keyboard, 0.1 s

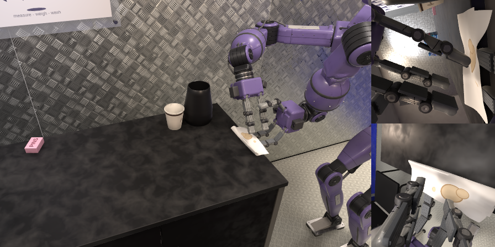R 243 618 875, 20 82 -54, -30 57 77, 38. L 246 599 860, -93 0 -36, 0 100 0, 128. Camera 1536, 0 57 82, 100 -1 0

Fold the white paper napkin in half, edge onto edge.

R> d1 f3
